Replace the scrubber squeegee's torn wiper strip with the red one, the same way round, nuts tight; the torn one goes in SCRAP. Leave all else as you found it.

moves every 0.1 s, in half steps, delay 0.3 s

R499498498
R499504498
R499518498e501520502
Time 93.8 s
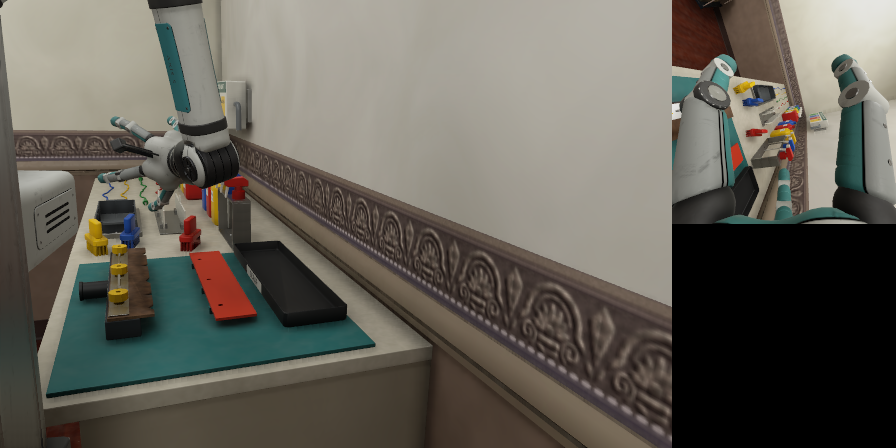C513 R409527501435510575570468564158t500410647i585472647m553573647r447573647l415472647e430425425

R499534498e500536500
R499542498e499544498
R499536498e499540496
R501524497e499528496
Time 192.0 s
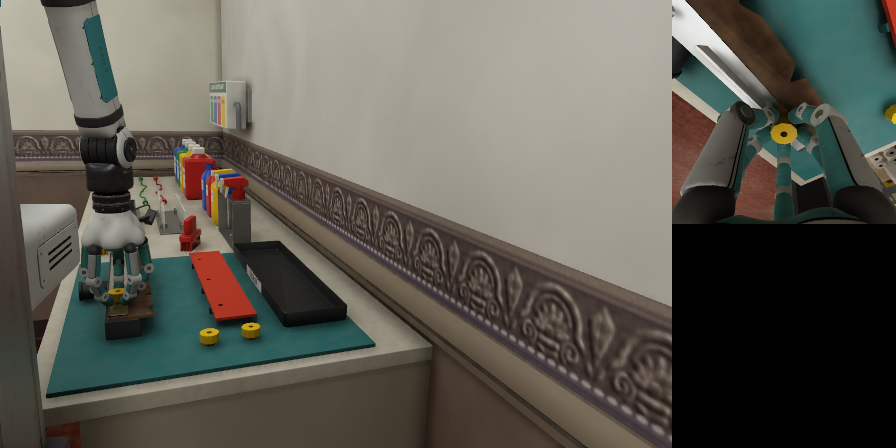C513 R405581466500600500549500413026t500478647i520494647m512517647r488516646l481493647e402426422

R499498498501392502500t500525484i465510474m481468473r521472475l531512475
R501498497501392502500
R501498497500392500500m482467473r522472475l531513476
R499496498500392500500
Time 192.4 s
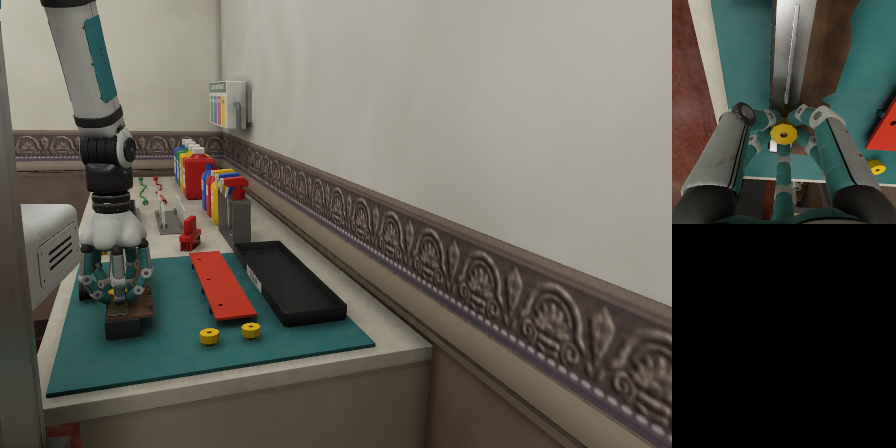C513 R405581466500600500596500473024t500480646i519495646m510517647r488516646l482493646e402426423

R499496498500392500500m483467473r522473475l530515476
R501498497500392500500
R501496497500390500500
R501496497498390501500
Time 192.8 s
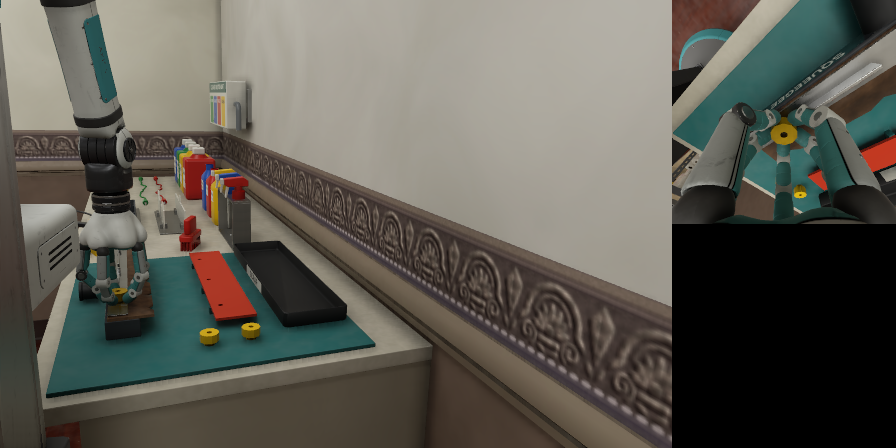C513 R405581466500600500587500550024t500480646i519495646m510517647r488516646l482493646e401426422

R501498497498392501500
R499498498500392500500i465508474m483466473
R499496498500392500500
R501496497500392500500
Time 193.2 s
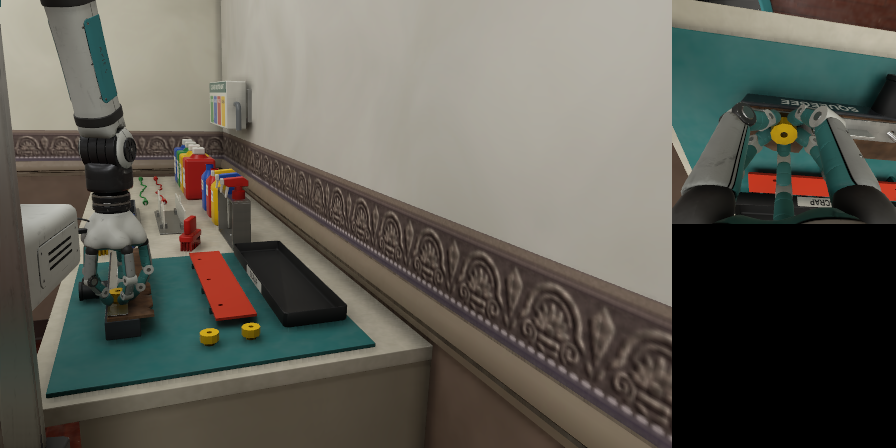C513 R405581466500600500524500597024t500480646i519495646m510517647r488516646l482493646e402426422

R501498497500392500500
R499498498500390500500
R499498498500390500500
R501498497500392500500
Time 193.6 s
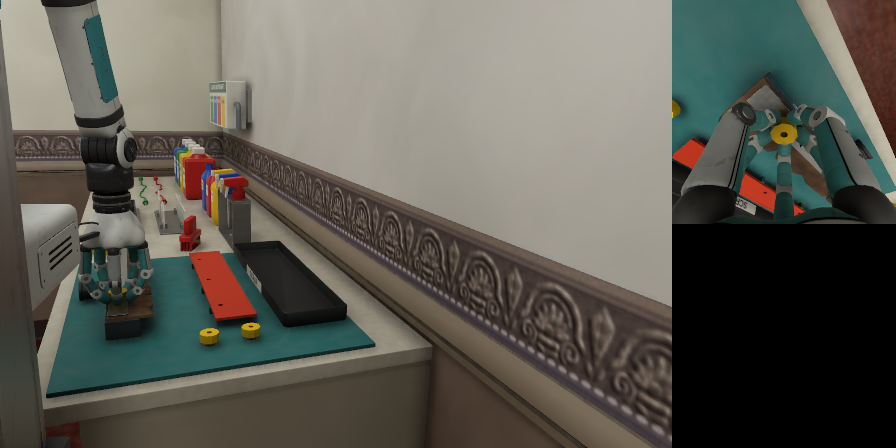C513 R405581466500600500448500586024t500479646i518494646m511516647r489516646l481494646e402426422

R501496497502392499500i467515475m479470474r516470476l532508476
R501496497502392499500i468518474m477472474r513468476l533505476
R501496497500392500500i468520474m476473474r511468476l533503476
R501496497500390500500
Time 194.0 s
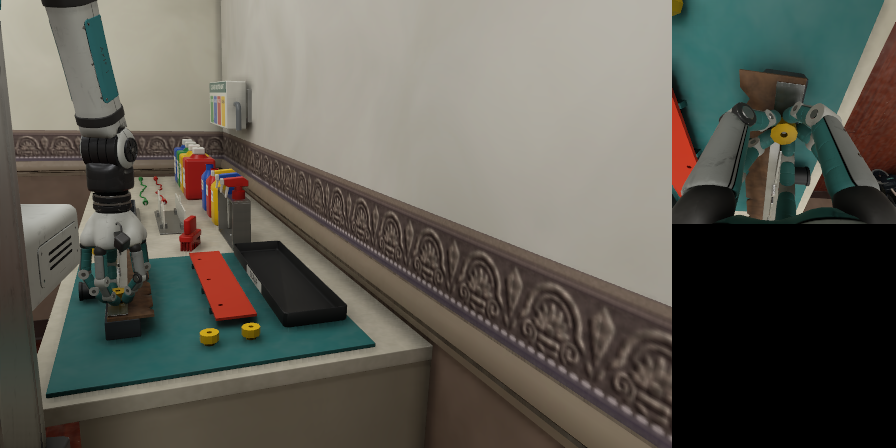C513 R405581466499600500403500523023t500480646i516488646m516512646r494519645l481499645e402426422

R501496497502390499500i469520474m476473474r512467476l533503476
R502496499502392499500t500519489i474512482m481478482r513477484l526504483
R502496499500392500500t500507496i491506495m494492495r504491495l510502495
R502496499500396500500t500499500i500499500m501499500r501500500l500501500
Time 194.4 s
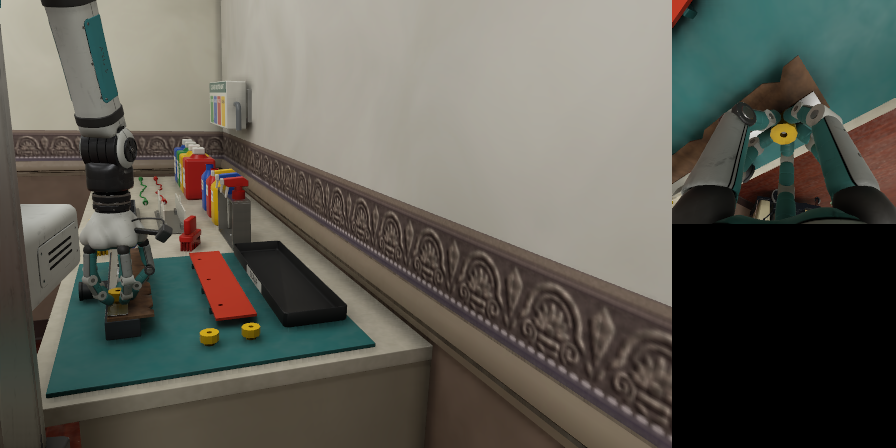C513 R405581466500600500416500446023t500480646i517490646m514513646r492518646l481497645e402426422

R502498499501432502500m501500500r500501500
R500496500503478501500i500499500l500501500
R502492499502534499500t500500499i500500499m501500499r500500499l500500499
R501486497500580500500t500498499i502499499m502501499r499501499l498499499
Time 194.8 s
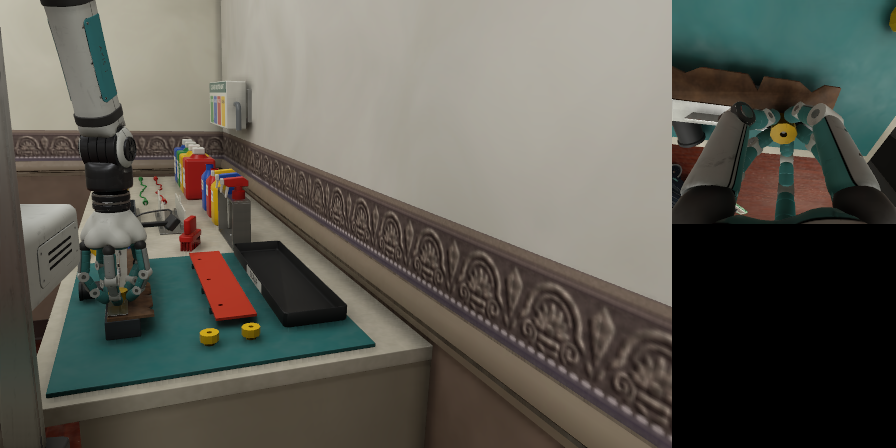C513 R405581466500600500469500405027t500478646i519489647m515515647r491520647l479496646e402426422

R501486497500602500500t500493500i508499499m504506499r495504499l495497499
R501492497500606500500i509501499m503509499r492504499l494495500
R499496498500606500500t500496501i507502500m501507500r494502501l495495501
R499498498500606500500i503502501m499503501r496500501l498497501
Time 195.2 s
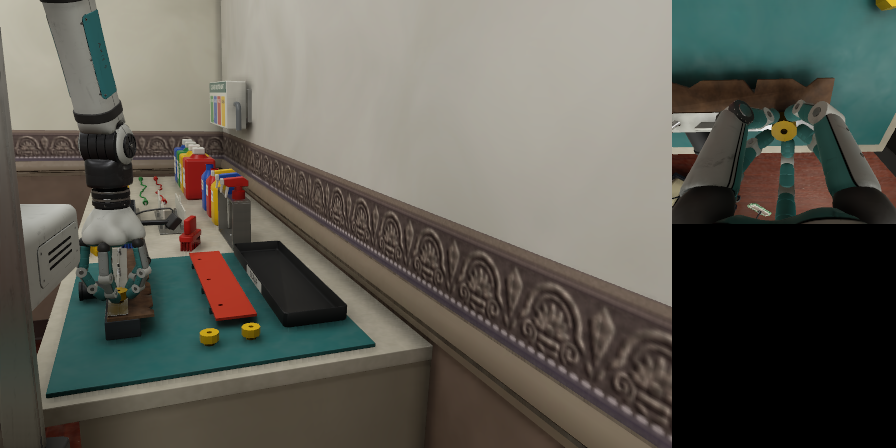C513 R405579466500600500430500429032t500475646i521488646m517517646r490521646l477496646e401425420

R501498497500606500500i500502501
R501500497500608500500m499500500
R502498499500608500500
R502498499500606500500
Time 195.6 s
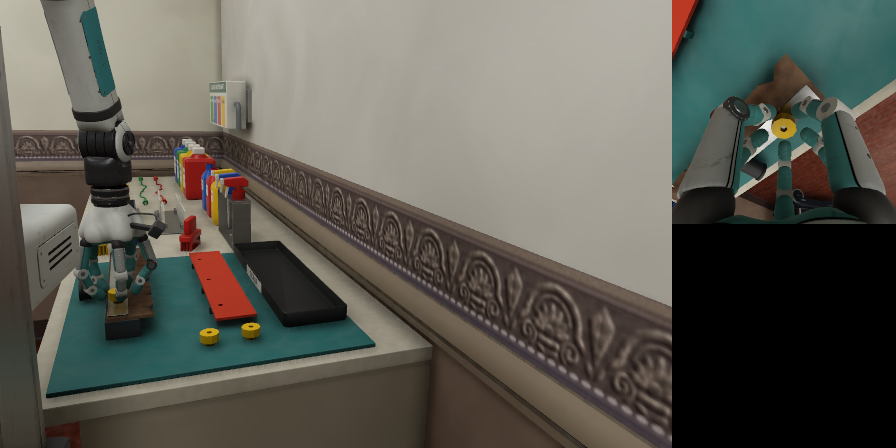C513 R405578466500600500401500489042t500471646i528490646m518523647r484524647l472492646e401425420

R502498499501606502500
R501500497501606502500
R501500497500606500500
R501498497500606500500
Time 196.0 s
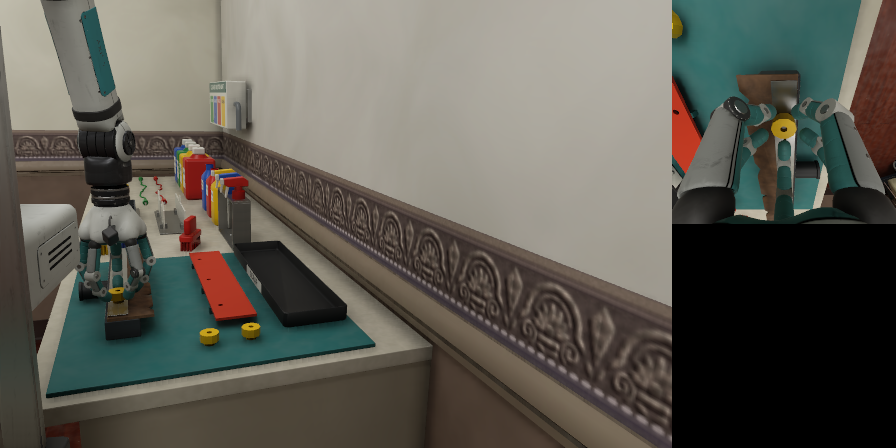C513 R405578466500600500428500570041t500471647i527491647m517523646r484523647l473491646e401425420

R501498497500606500500
R501498497500606500500
R502498499500606500500
R502498499500606500500
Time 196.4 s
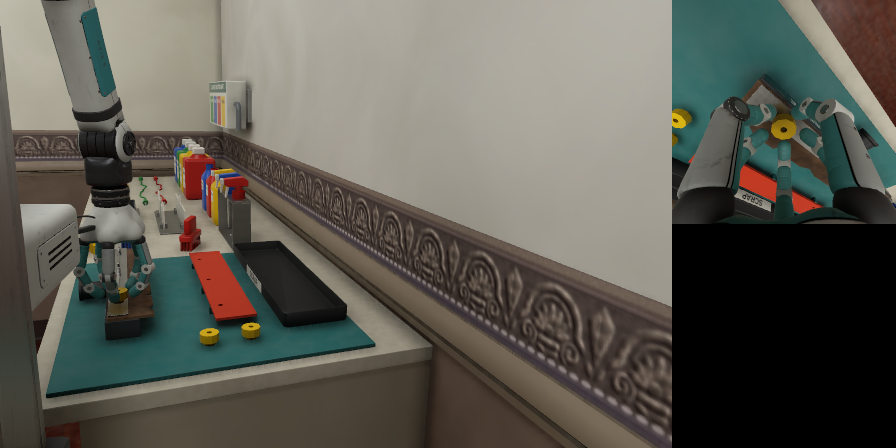C513 R405578466500600500498500600041t500471647i527491647m517523646r484523647l473491646e401425420

R501498497500606500500
R501500497501608502500
R499500498501608502500
R502498499500606500500
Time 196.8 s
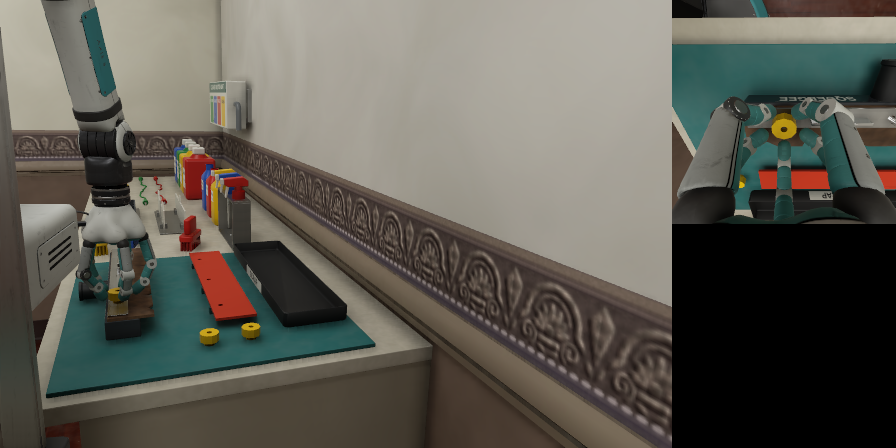C513 R405578466500600500569500572041t500471647i527491647m517523646r484523647l473491646e401425420

R502498499500606500500
R501498497500606500500
R501498497500606500500
R501498497500606500500
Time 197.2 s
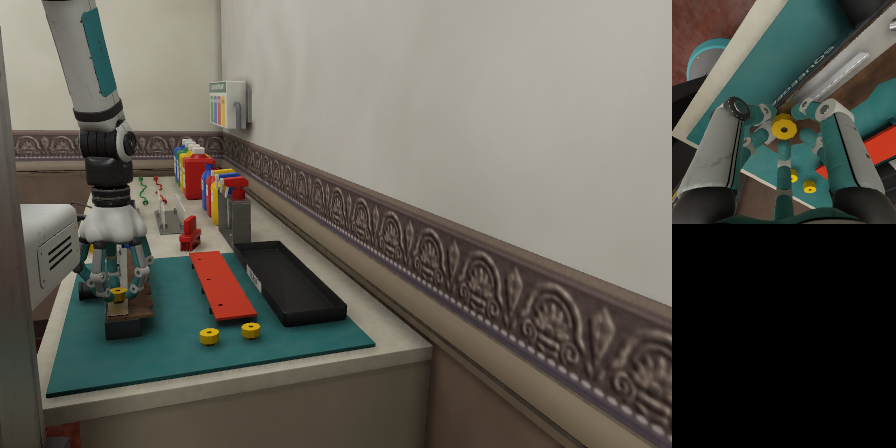C513 R405578466500600500600500502041t500471647i527491647m517523646r484523647l473491646e401425420

R501498497500606500500
R501498497500606500500
R500500500500606500500
R500500500500600500500
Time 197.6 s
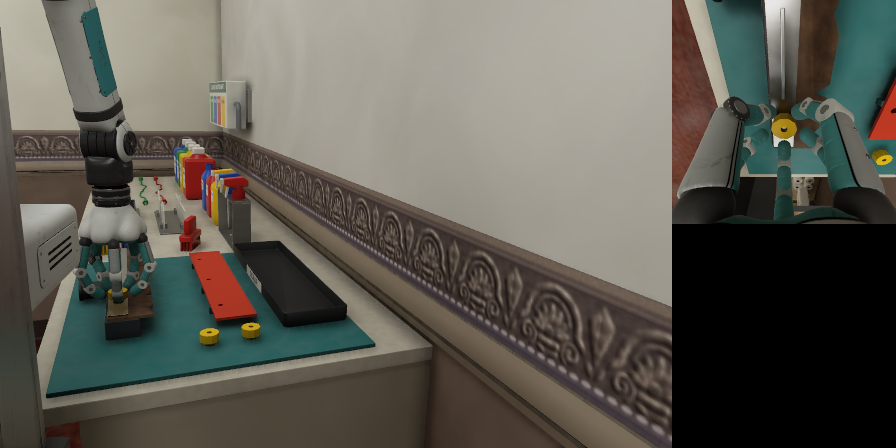C513 R405578466500600500572500431041t500471647i527491647m517523646r484523647l473491646e401425420

R502506499500564500500
R501510497t500502500i498501500m499499500r501498500l501500500
R501510497t500505500i495502500m497496500r503496500l504501500
R501506497i495502500r503496500
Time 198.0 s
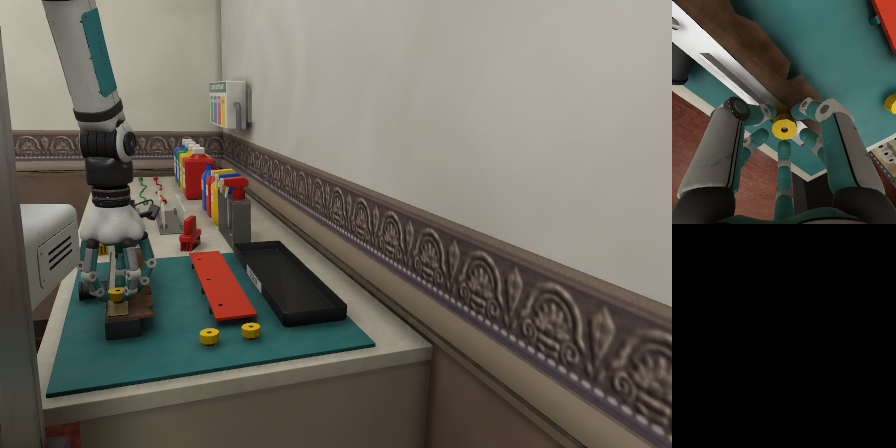C513 R405579466500600500515500401041t500471647i527491647m517523646r484523647l473491646e402425421

Rt500505500i495502500m497496500r503496500l504501500
Rt500505500i495502500m497496500r503496500l505501500
Rt500505500i495502500m497496500r503496500
Rt500500499i499500499m497496500r503495500l505501500
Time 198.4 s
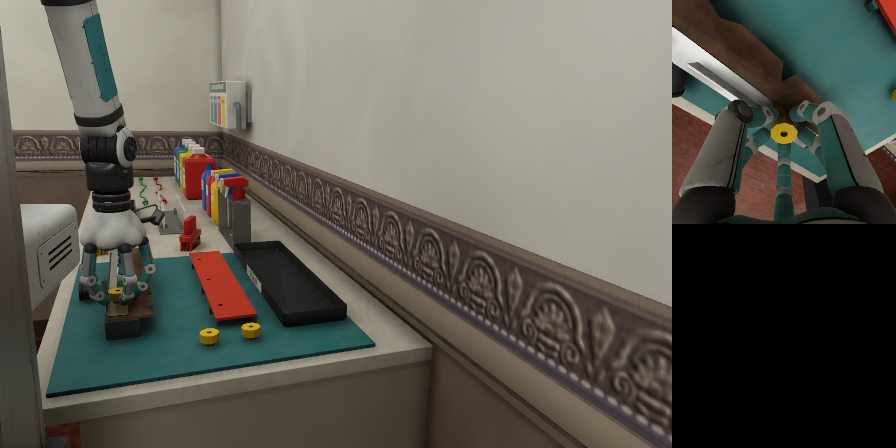C513 R405581466500600500514500401032t500476647i522493647m515519647r486519647l476492646e402426422

R499498498500494500500t500502499i497501498m498498499r501498499l502501499
R499500498500456500500t500511494i484505491m490487491r509487491l514505492
R502500499500416500500t500521488i471509481m483477481r516478481l526509482
R502498499500396500500t500526484i463511473m479471474r521472474l533512475
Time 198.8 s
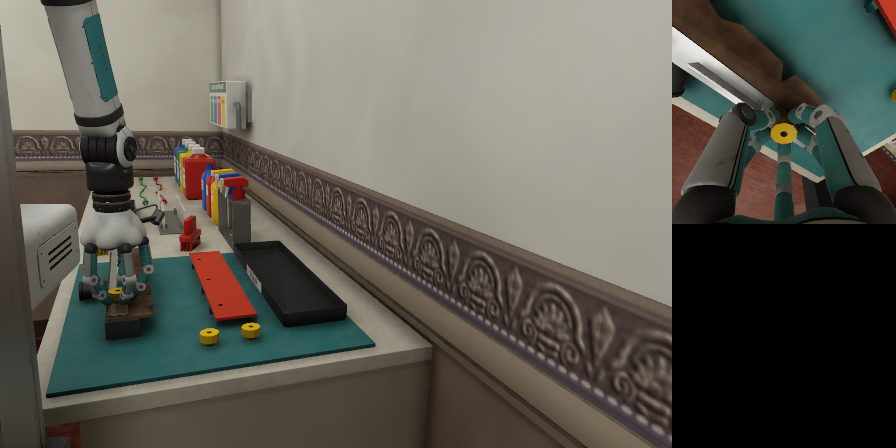C513 R405580466500600500515500401028t500477647i521493647m513518648r488517648l479493647e402426422

R500496500500392500500i465510474l532512476
R499496498500392500500i465509474
R501496497501392502500i465508474
R501496497501392502500
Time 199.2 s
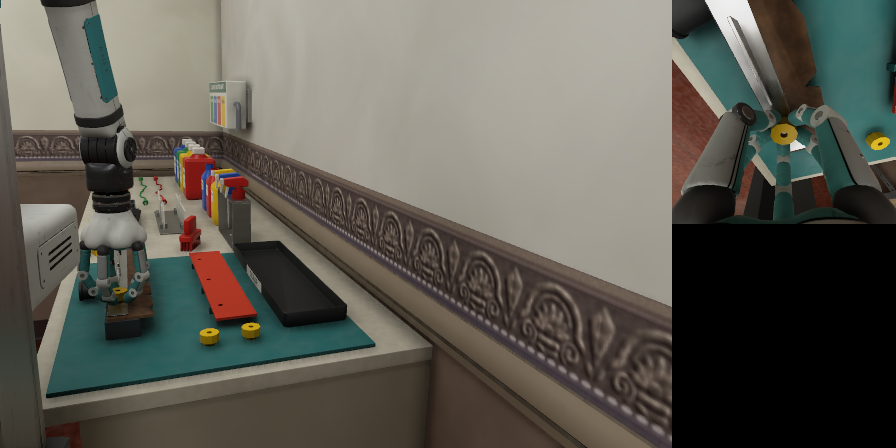C513 R405581466500600500575500434023t500481646i519496646m512516646r488515646l481493645e401426422

R501496497500392500500
R501496497500390500500
R499496498500390500500i465507474r522474475l531513476
R499496498500392500500
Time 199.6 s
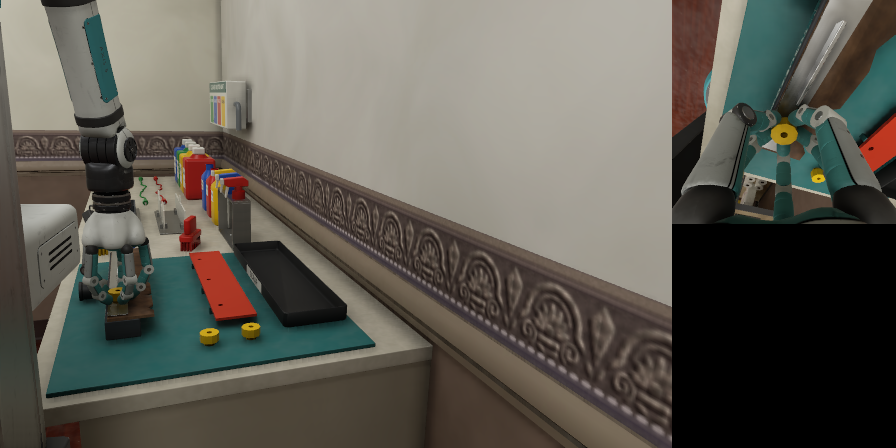C513 R405581466500600500600500507023t500481646i519496646m512516646r488515646l481493645e402426422

R501496497500392500500
R502496499500392500500
R499496498500392500500
R499496498500392500500
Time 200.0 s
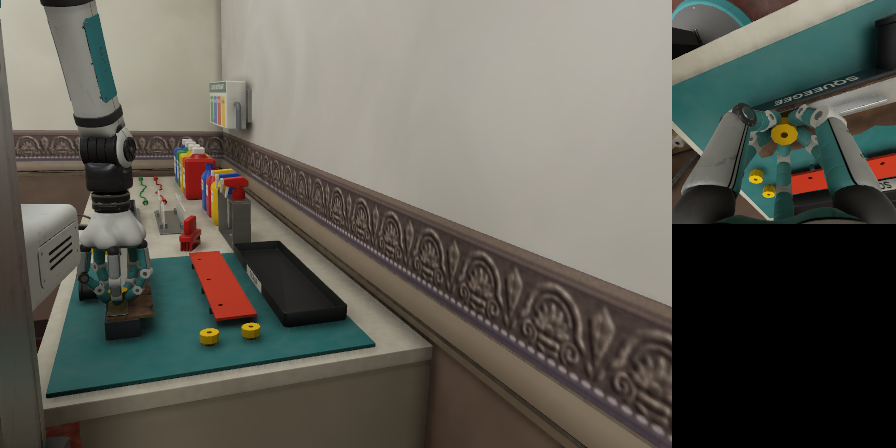C513 R405581466500600500572500569023t500481646i519495646m512516646r489516646l481493645e401426422

R499496498500392500500i465506475
R499496498500390500500
R499496498500390500500
R499496498500392500500
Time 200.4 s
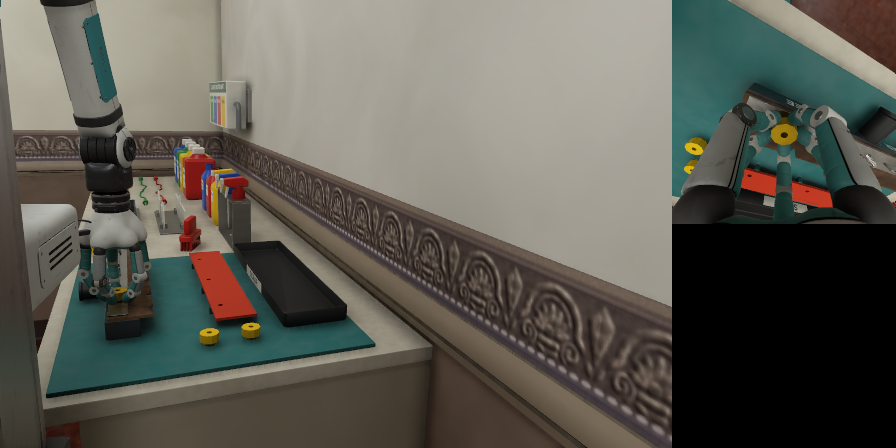C513 R405581466500600500491500600023t500481646i519495646m512516646r489516646l481493646e401426422

R501496497500392500500
R501496497500392500500
R499496498500392500500
R499496498500392500500
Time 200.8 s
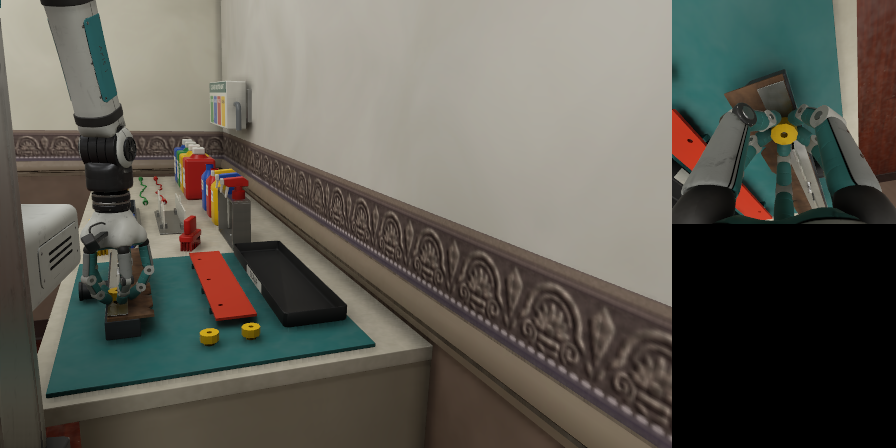C513 R405581466500600500429500571023t500481646i519495646m512516646r489516646l481494645e402426422

R501496497500392500500
R501496497500392500500
R501496497500390500500i464505475r523474475
R501496497500390500500t500522487i468508478m481474478r521476478l528512480
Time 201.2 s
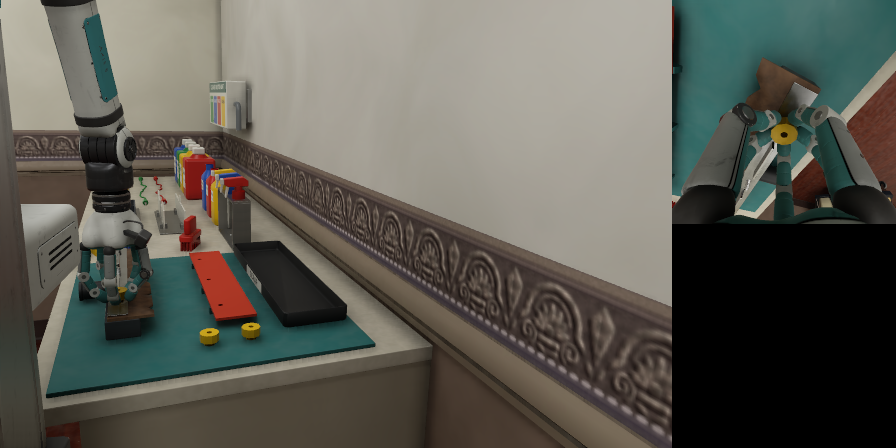C513 R405581466500600500400500499023t500481646i519495646m512516646r489516646l481494645e402426422

R501496497500392500500t500510495i484502492m491487492r510488492l514506493
R501496497500392500500t500499500i500501500m499500500r500499500l501500500
R501496497500420500500i501500500m500501500r499500500l499500500
R501498497501462502500r500501499
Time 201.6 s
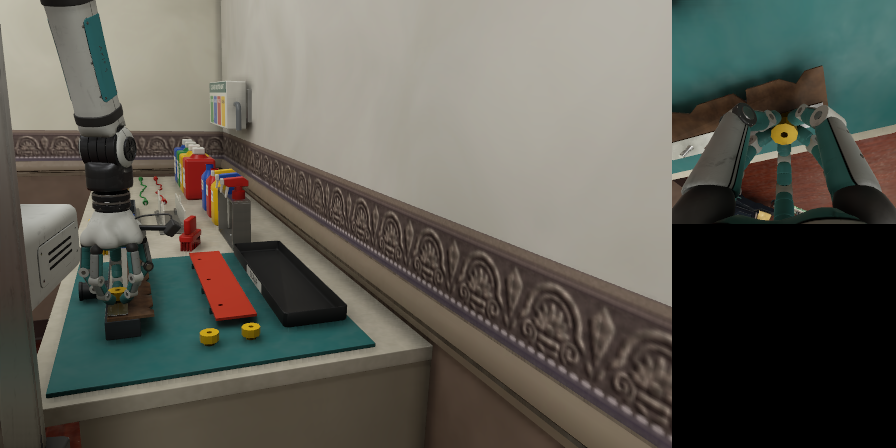C513 R405580466500600500438500421024t500480646i520495646m513516646r489516646l480494646e401426422

R502494499501518502500t500500499m500500499r500501499l500501499
R502486499500568500500t500499499i500499499m501501499r500501499l499500499
R501484497500598500500t500495499i505497499m503504499r497505499l495499499
R501490497500606500500t500493500i506497499m504505499r496506500l494498500
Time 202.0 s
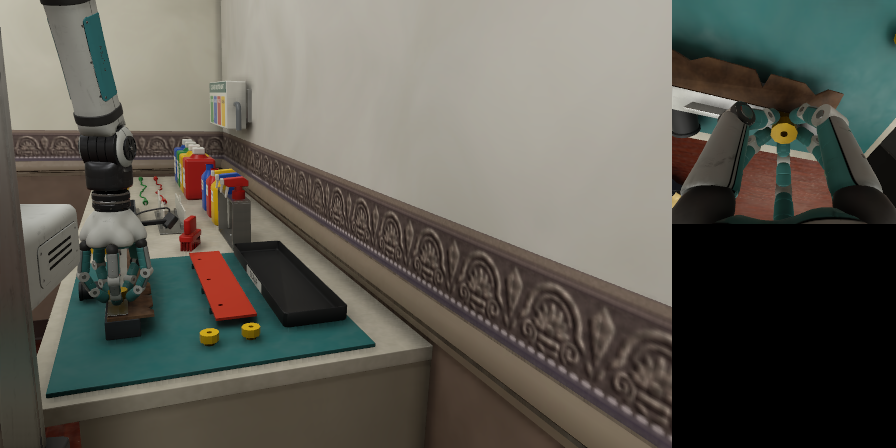C513 R405580466500600500469500405028t500478646i522495647m513518647r487517646l478492646e402426422

R501496497500606500500i505498500m503504500l496499501
R500498500500606500500t500498501m501502501r498503501l498499501
R500498500500606500500r500500501
R501498497500606500500
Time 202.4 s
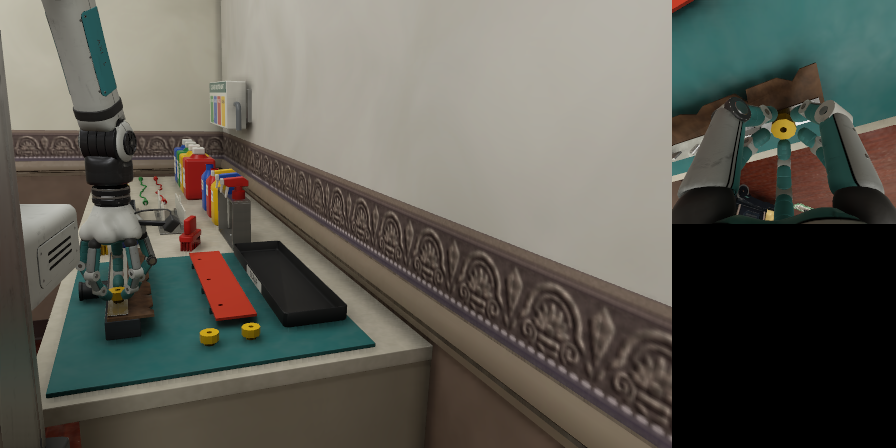C513 R405578466500600500410500456040t500471646i526492646m517522646r484523646l474492646e401425420

R501498497500606500500
R501498497500606500500
R502500499500608500500
R502500499500608500500
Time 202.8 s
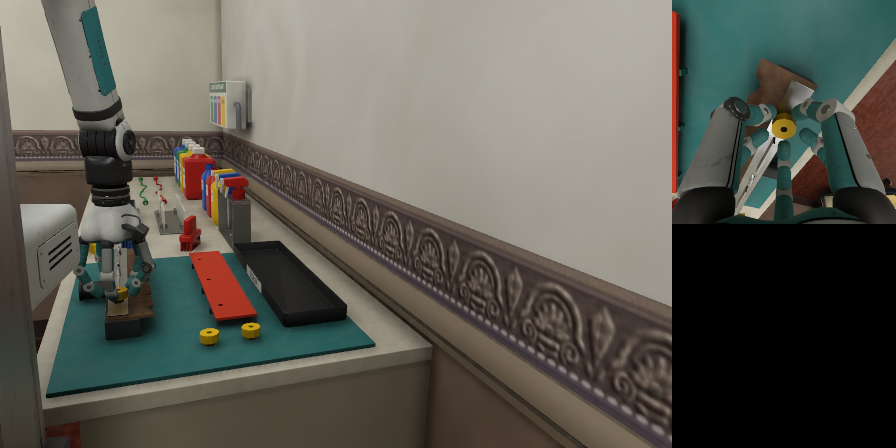C513 R405578466500600500402500522041t500472646i527492646m517523647r483523647l473491646e401425420

R502498499500606500500
R501498497500606500500
R501498497501606502500
R501498497501606502500
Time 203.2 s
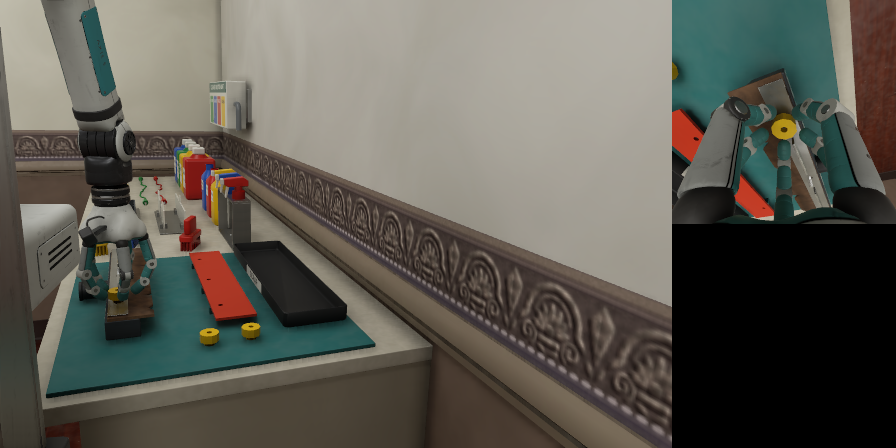C513 R405578466500600500455500589041t500472646i527492646m517523647r484523647l473491646e401425420

R501498497500606500500
R499500498500606500500
R500500500500606500500
R502498499500606500500
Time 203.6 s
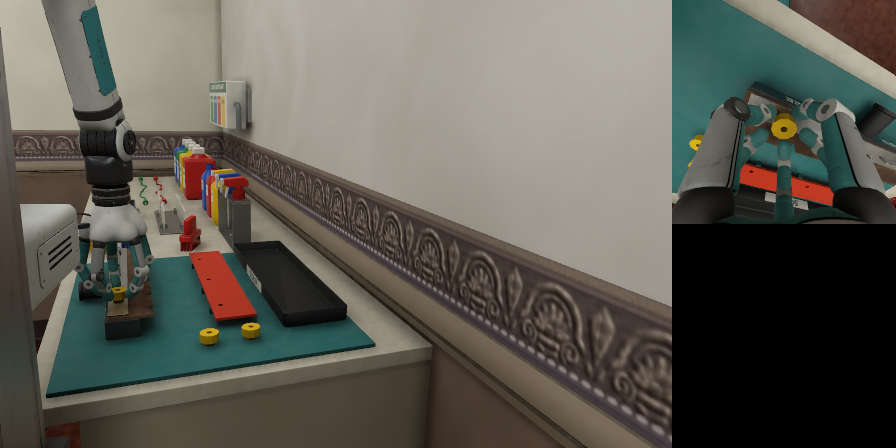C513 R405578466500600500531500595041t500472646i527492646m517523647r484523647l473491646e401425420

R501498497500606500500
R501498497500608500500
R501498497500608500500
R502498499500606500500
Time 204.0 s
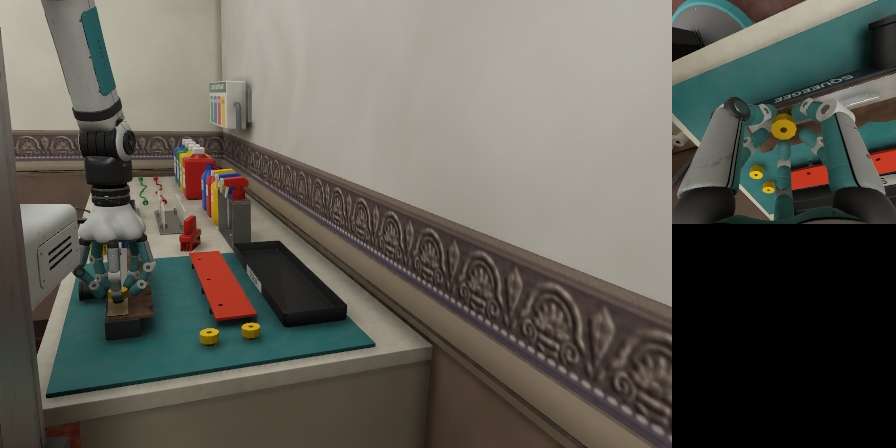C513 R405578466500600500589500546041t500472646i527492646m517523647r484523647l473491646e401425420

R502498499500606500500
R501500497502606499500
R501500497502606499500
R501498497500606500500
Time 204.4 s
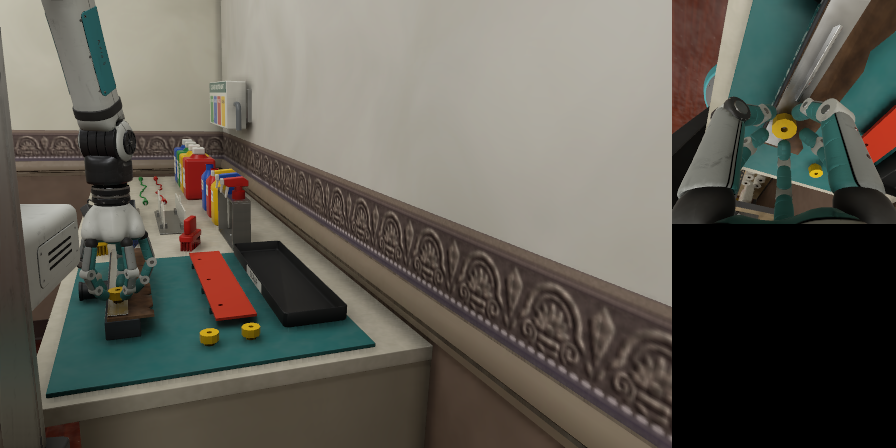C513 R405578466500600499595500469041t500472646i527492646m517523647r484523647l473491646e401425420

R502498499500606500500
R500498500500606500500
R499504498500576500500
R501510497500534500500r501499499
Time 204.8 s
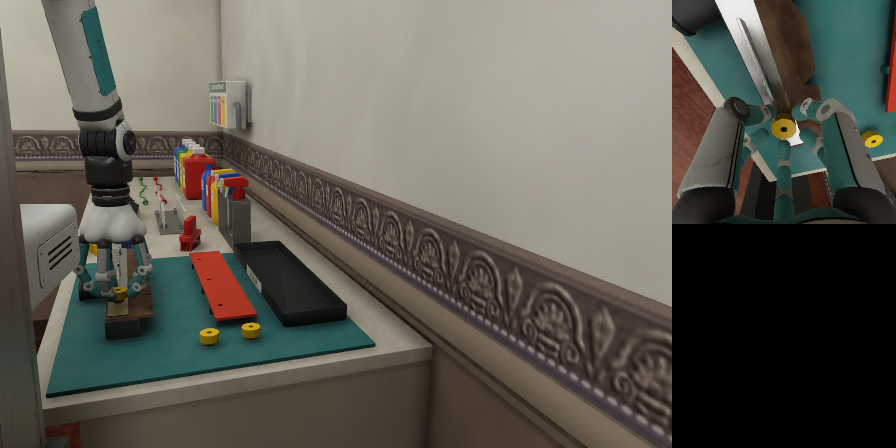C513 R405578466500600500546500411041t500472646i527492646m517523647r484523647l473491646e401425420

R501510497t500504500i497501500m497497500r503496499l503501500
R502506499t500505500i496501500m497496500r503495500l504502500
Rm497496500l504502500
R501500497t500505500i496501500m497496500r502496500l504502500
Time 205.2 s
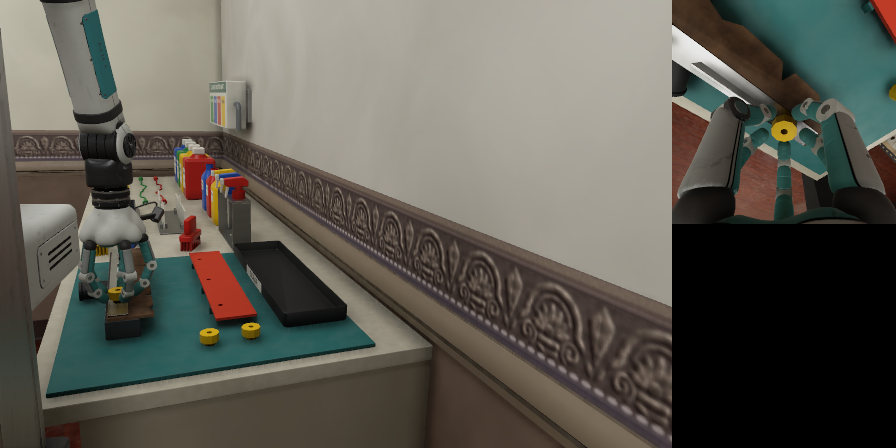C513 R405580466500600500513500401039t500472646i527492646m516523647r484522646l474491646e401426421

Rt500505500i496501500m497496500r503496500l505501500
Rt500501500i496501500m497496500r503496500
Rt500499499i496501500m500499499r500500499l505501500
Rt500504499i497501499m497496498r503496498l503501499
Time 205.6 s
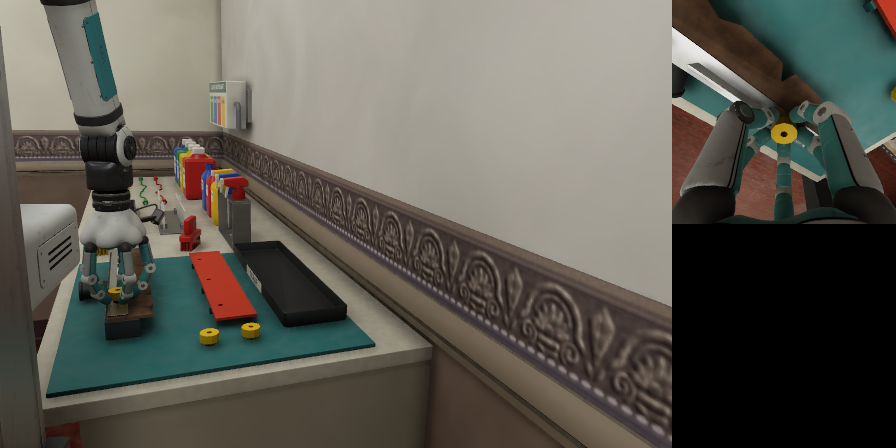C513 R405580466500600500513500401029t500477647i522493646m513518647r487518647l478493647e401426422

R502500499500486500500t500515493i484505491m489485490r511485490l516506491
R502500499500446500500t500524487i472509481m482475480r518475480l528509480
R501498497500410500500t500527483i467510475m479470474r522470474l533511474
R501498497501396502500r521471474
R502498499501392502500m482470475r521472475l531513476
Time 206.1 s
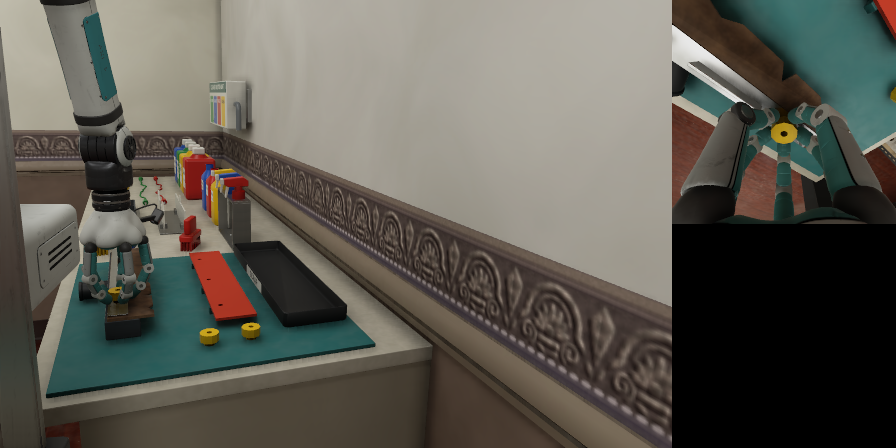C513 R405580466500600500522500402026t500479647i520494646m511517647r488516647l481494647e401426422

R502496499500392500500
R500496500502392499500i468508477l530514476
R500498500501392502500
R502498499500390500500
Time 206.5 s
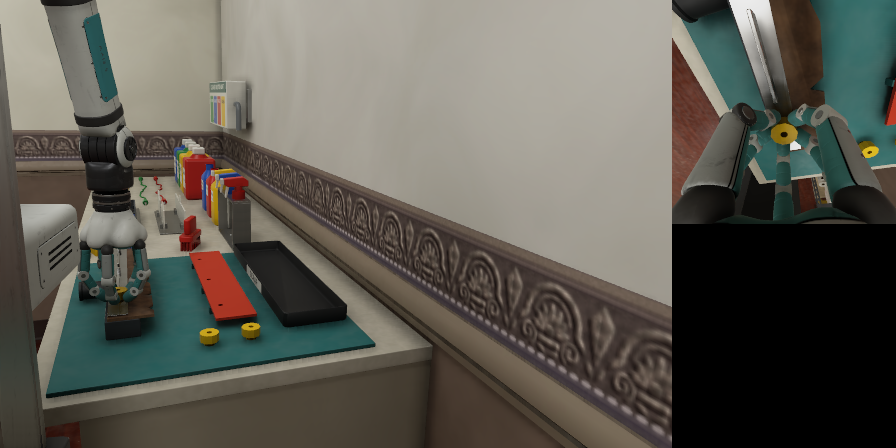C513 R405580466500600500583500445024t500480646i519495645m510517646r488515646l482492646e401426422

R502496499500390500500m483469475l530514476
R499496498500392500500
R499498498500392500500
R499498498500392500500
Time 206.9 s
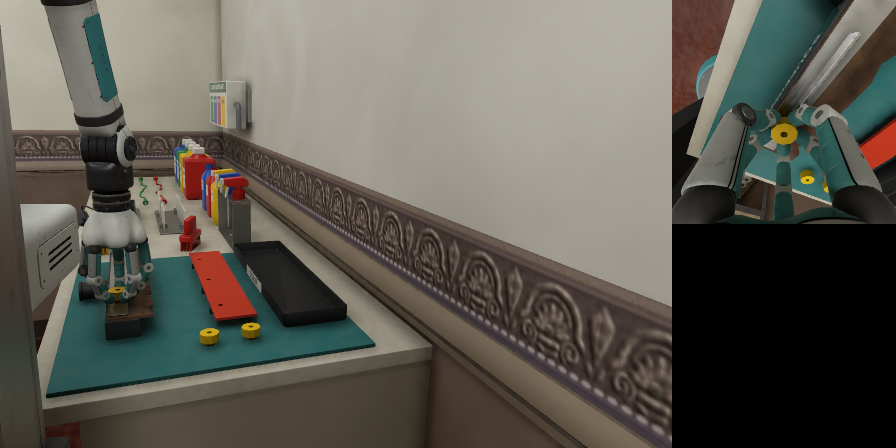C513 R405580466500600500598500521024t500480646i519495645m510517646r488515646l482493646e401426422

R499496498500392500500i468507477m484469475l530515476
R499496498500392500500
R499498498500392500500
R499498498500392500500
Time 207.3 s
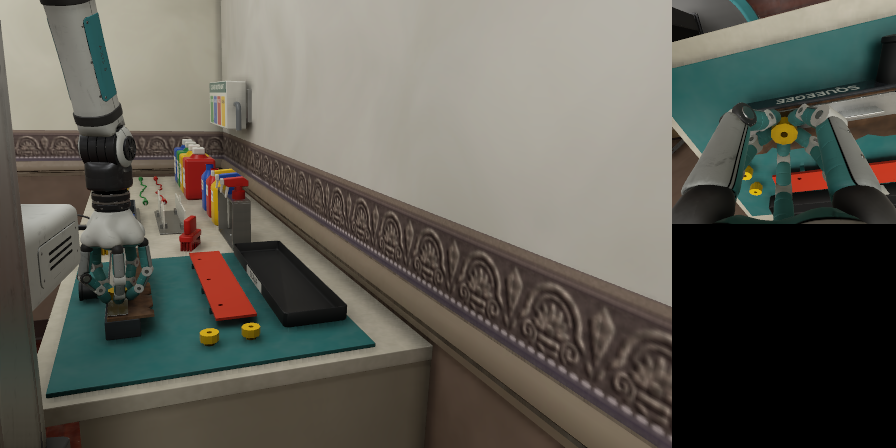C513 R405580466500600500554500584024t500480646i519495645m510517646r488515646l482493646e401426422

R499496498498392501500
R499496498498392501500i468507476m485468475r521473475l530516475
R499498498500392500500
R501498497500390500500
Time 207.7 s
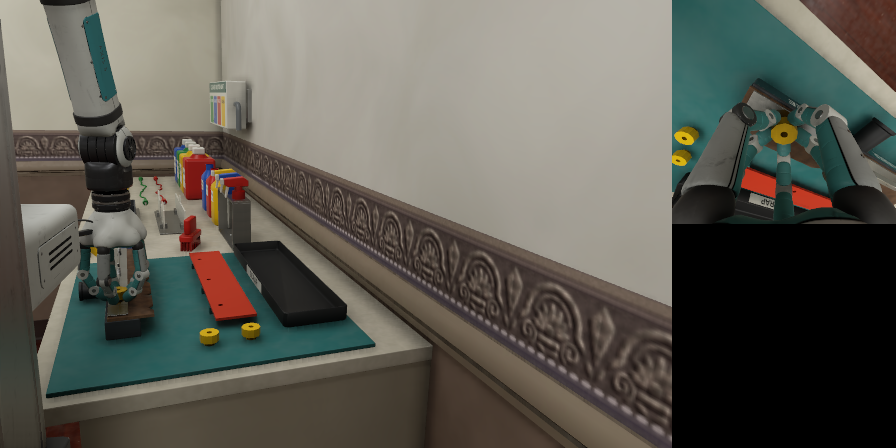C513 R405580466500600501487500599024t500480646i519495645m510517646r488515646l482493646e401426422

R501496497500390500500
R499496496500392500500
R501496497500392500500i469512476m480472475r516469476l531509476
R500496496500392500500i471517477m477475476r512468477l532504477
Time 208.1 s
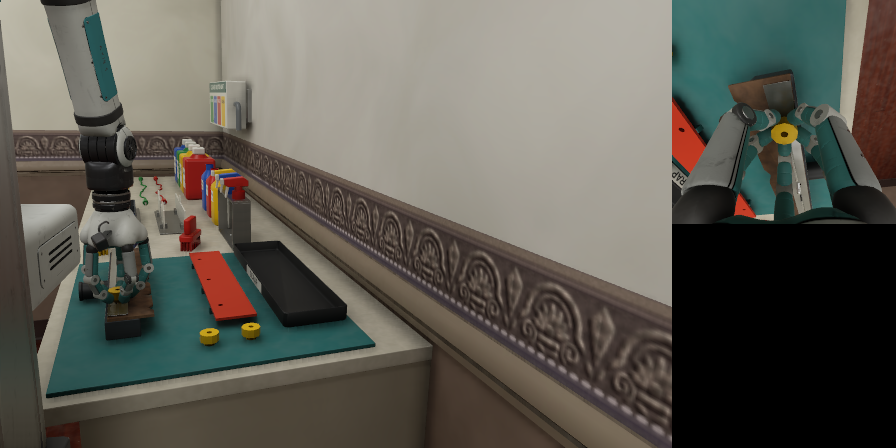C513 R405580466500600500420500560024t500479646i519493645m512516646r490517646l482495645e402426422

R500496496500392500500i471518477m475476476r510466477l532501478
R501496497500392500500i472519477r509466477
R501496497500392500500t500520488i475514481m480479482r511472481l527503483
R501496497501392502500t500508496i490506494m493491494r505489494l511502494
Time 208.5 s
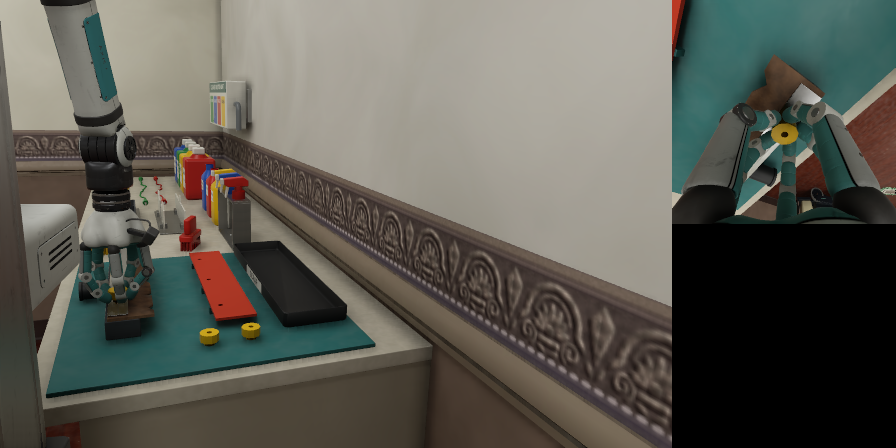C513 R405580466500600500403500475024t500480646i517488645m516512646r495519645l481499645e401426422

R501496497501394502500t500500499i500499500m502499500r502501500l500502500
R502496499500426500500t500500499i500499500
Rt500500499i500499500m501499500r501501499l500501499
R501492497500530500500t500500499m501499500
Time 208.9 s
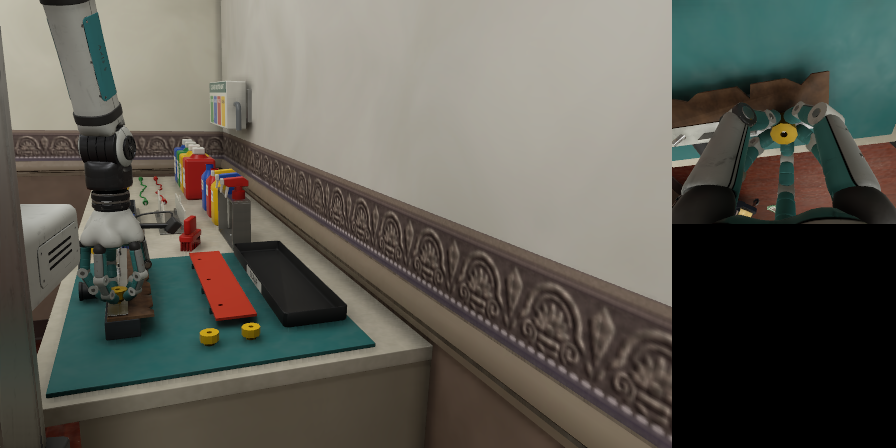C513 R405580466500600500449500414025t500479646i518489645m515514646r492519646l480497646e402426422

R501484497502578499500t500498500i502499499m502501499r499501499l499500499
R501484497500602500500t500494500i507500499m503506499r494504499l494497499
R501492497500608500500t500494501i509501500m501508500r492504500l494494500
R502498499500608500500i507503501m500507500r492502500l494493500
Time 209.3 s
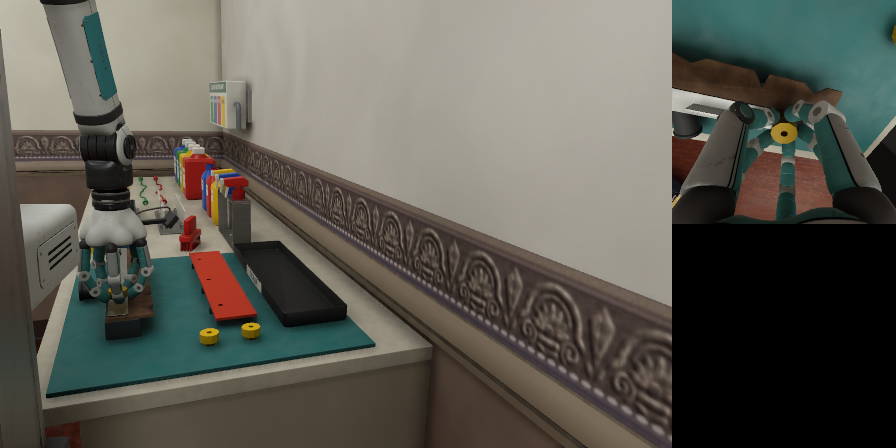C513 R405579466500600500462500408029t500478646i519488646m517515647r493521646l479498646e401426421

R502500499500608500500i503503501r495500501l498495501
R501498497500608500500i500502501m499502500
R501498497500608500500
R501498497500608500500
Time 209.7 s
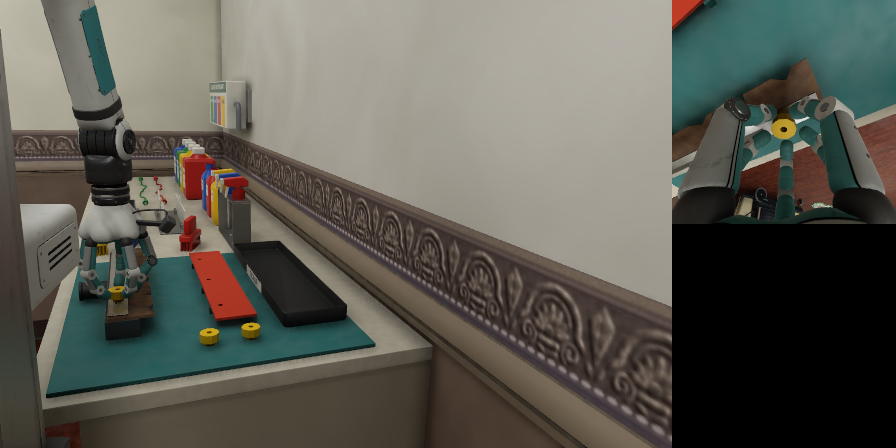C513 R405578466500600500405500469041t500472647i527489646m518522646r485524646l472493646e401425420

R502500499500608500500
R502498499500608500500
R499498498500608500500
R499498498500606500500
